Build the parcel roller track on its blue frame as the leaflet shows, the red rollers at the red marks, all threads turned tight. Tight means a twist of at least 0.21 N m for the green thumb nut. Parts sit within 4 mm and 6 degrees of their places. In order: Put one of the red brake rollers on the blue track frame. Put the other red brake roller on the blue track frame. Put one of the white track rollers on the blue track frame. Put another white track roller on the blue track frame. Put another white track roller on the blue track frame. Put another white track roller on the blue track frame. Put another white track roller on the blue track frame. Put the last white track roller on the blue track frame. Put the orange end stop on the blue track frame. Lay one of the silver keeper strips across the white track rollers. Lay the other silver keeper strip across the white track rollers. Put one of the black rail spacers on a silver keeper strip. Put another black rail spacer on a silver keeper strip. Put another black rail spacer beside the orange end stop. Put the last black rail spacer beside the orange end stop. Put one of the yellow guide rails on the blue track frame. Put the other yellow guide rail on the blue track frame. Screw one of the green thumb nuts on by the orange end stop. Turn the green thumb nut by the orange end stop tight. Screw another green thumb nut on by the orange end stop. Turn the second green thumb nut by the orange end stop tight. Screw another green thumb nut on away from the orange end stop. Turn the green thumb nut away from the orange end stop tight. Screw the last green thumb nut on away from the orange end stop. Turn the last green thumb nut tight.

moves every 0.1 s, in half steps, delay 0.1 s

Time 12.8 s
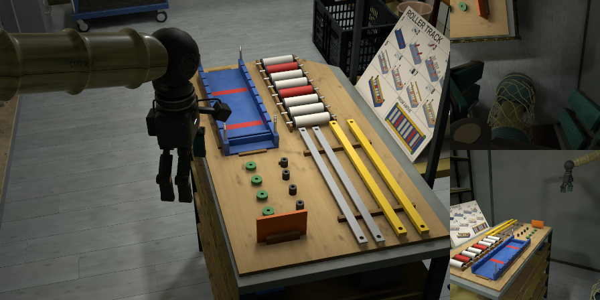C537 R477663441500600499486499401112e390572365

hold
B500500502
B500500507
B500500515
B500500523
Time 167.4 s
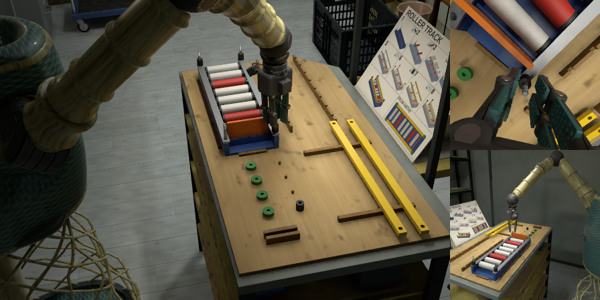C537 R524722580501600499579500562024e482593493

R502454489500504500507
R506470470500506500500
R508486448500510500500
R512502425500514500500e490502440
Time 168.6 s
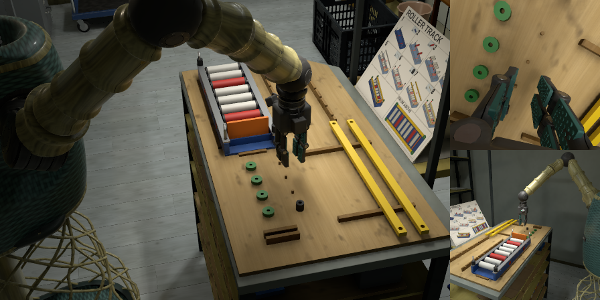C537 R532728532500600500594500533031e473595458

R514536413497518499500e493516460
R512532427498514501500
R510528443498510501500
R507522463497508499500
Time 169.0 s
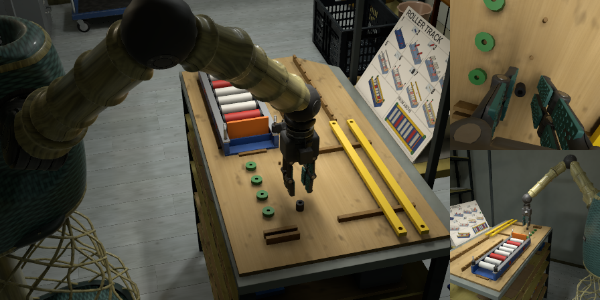C537 R534735515499600499597501523031e472598450

R504512481
R500504494
R499500498500500500500
hold
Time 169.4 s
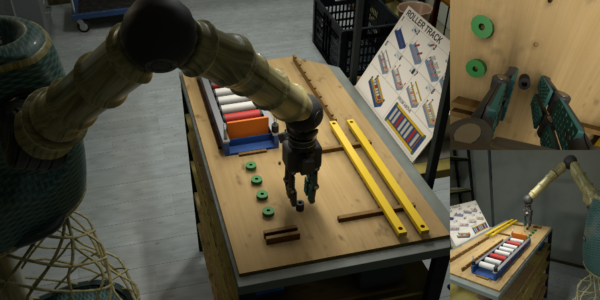C537 R535737513500600499598500521031e472598449

hold
hold
hold
R497498503
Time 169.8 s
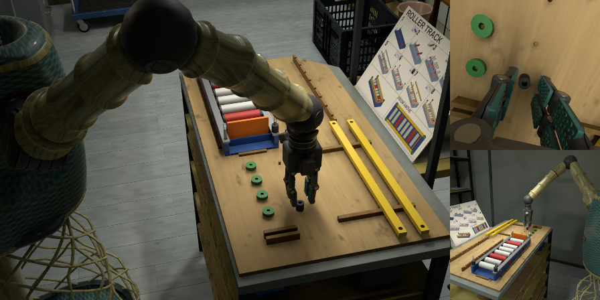C537 R535737513500600499598500521031e472599449

hold
hold
R498510501
R498522501
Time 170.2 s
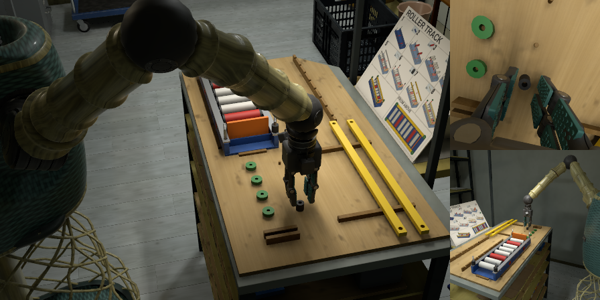C537 R534737513500600499598500521031e472599450

R498528501
R500526500
R500514500
R498504501
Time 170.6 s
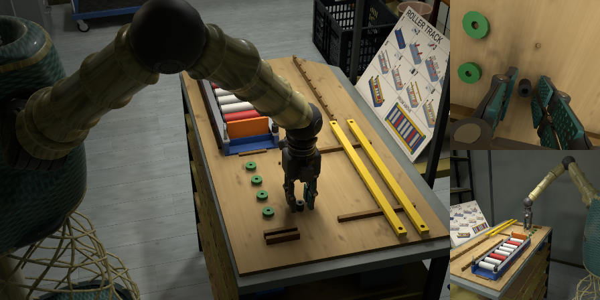C537 R534743513500600499598501521031e475600451

hold
R498498501500500500468
hold
R500500500
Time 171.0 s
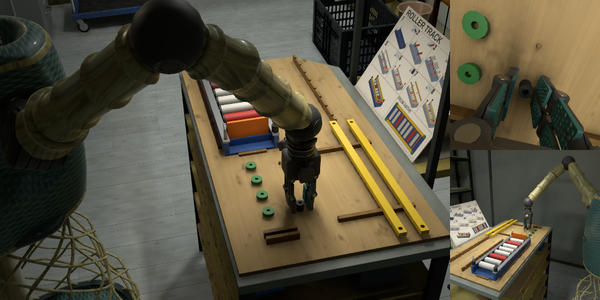C537 R534743513500600499598501521015e475600452

hold
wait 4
R501490502
R499478503
R494462507e480486493
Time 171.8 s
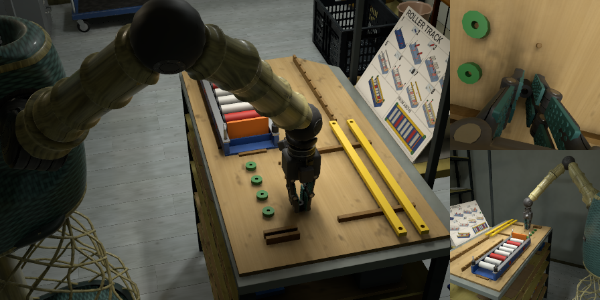C537 R535741513500600499598501521015e474599451

R488452513500504500500e474480495
R474444533500508500500e472468511
R462444551498510501500e474460527
R451448566498514501500e475454542
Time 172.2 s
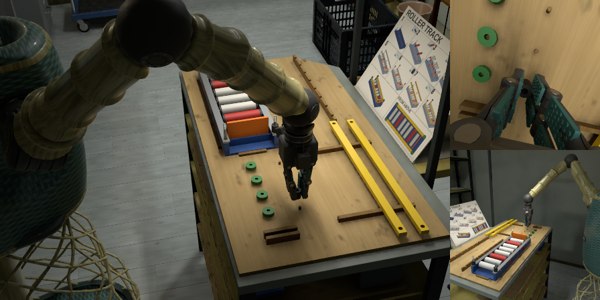C537 R532733516500600499598500518015e469595451

R443456574500516500500e474454549
R440458577502516499500e473456553
R440464577501516502500e476460554
R439466580501518502500e477462558
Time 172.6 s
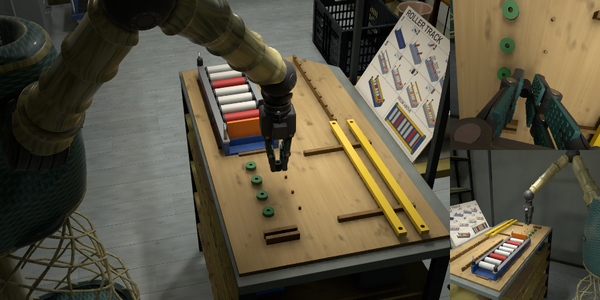C537 R519721533501600498600499506015e462582465

R439470581503518501500
R437472582503518501500
R437474582503518501500
R437478582500518500500
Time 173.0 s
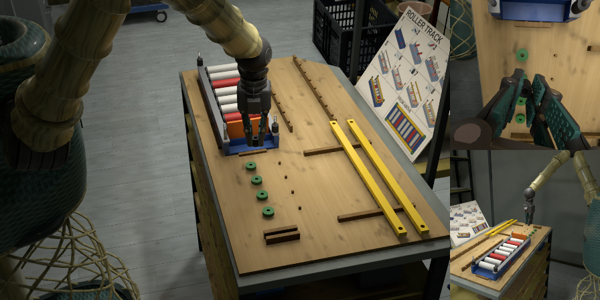C537 R507716548500600499600500494015e458576476

R439482581500518500500e475474570
R442488578501516502500e481482561
R451498566503514501500e485486555
R463508549503510501500e493492548
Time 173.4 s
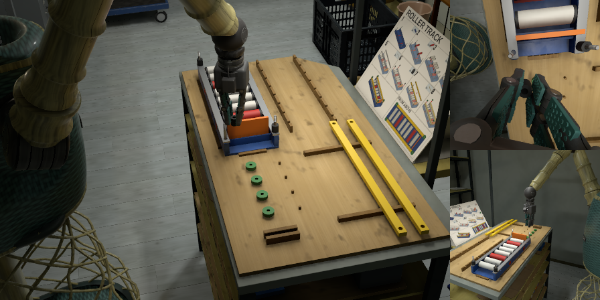C537 R494712566501600498598499481015e452570492

R475514531503506501500
R489520515
R498518505
R500512500
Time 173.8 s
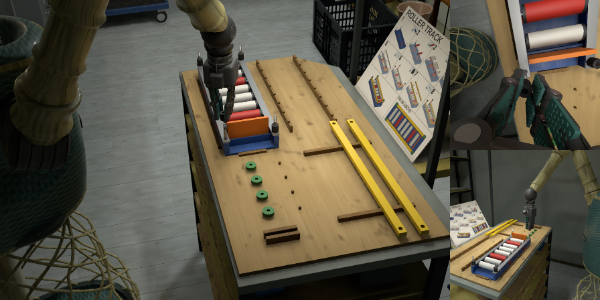C537 R489715573500600499597500476015e451569501

hold
hold
hold
hold
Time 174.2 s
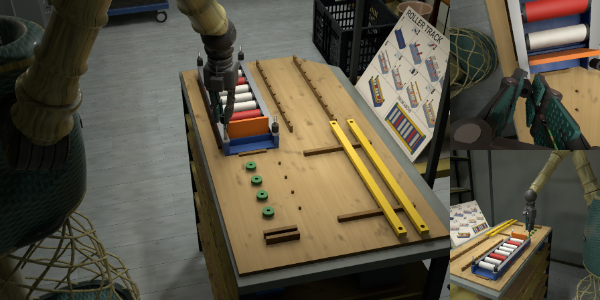C537 R489716573500600499597500476015e452569502

hold
R502500499
hold
hold
hold
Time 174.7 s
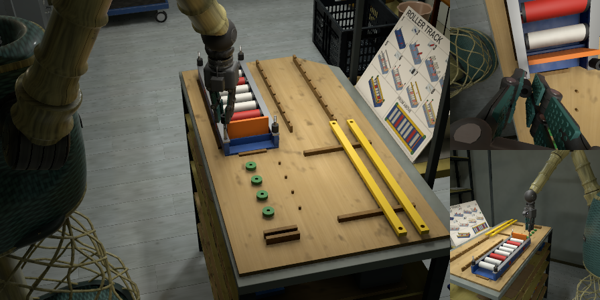C537 R489716573500600499597500476015e452569501

hold
R501502502
R501504502498500501500
R501504502
R500504500
R500508500
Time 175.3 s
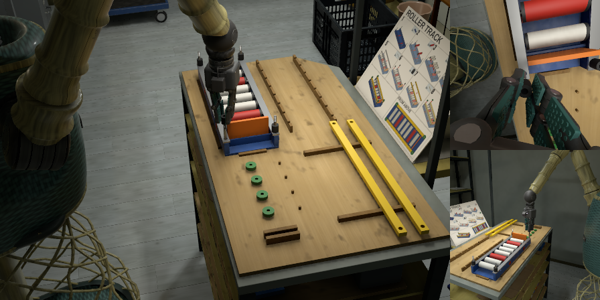C537 R489717573500600498597500476015e452569503

R498510501
R500512500
R500514500
R500512500
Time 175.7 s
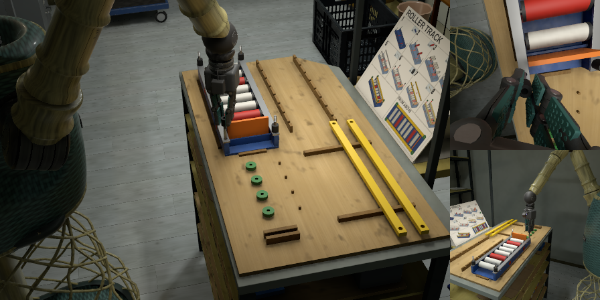C537 R489719573500600498597500476015e454570504

R500510500
R500510500
R500510500
R501506497
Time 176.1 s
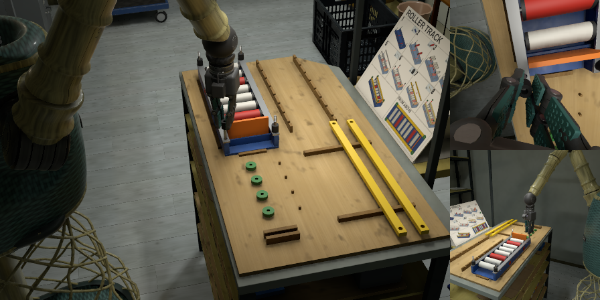C537 R489722573500600498597500476015e455571506

R502504499
R503504501
R501504504
R499506503
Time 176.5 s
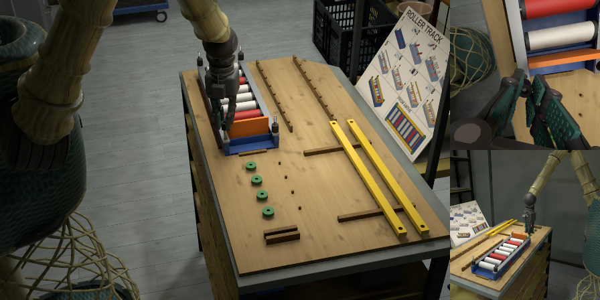C537 R489722573500600498597500476015e455571506

hold
R500506500
R500510500
R500514500
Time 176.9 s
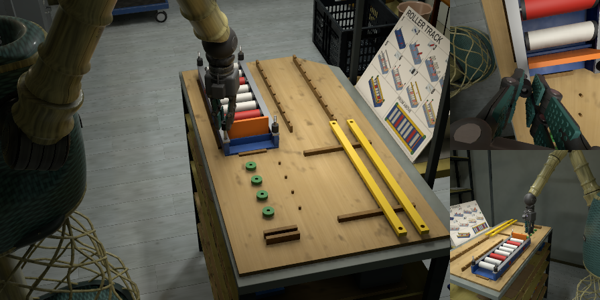C537 R489722573500600498597500476015e454571506

R500500500
hold
hold
hold
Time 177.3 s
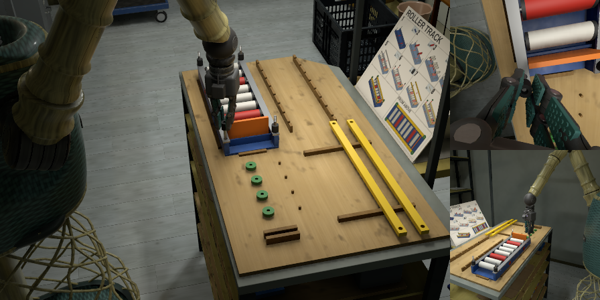C537 R489722573500600498597500476015e454571506

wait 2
R501500502
R503500501
hold
R503502501
R501502504
hold
R499502503
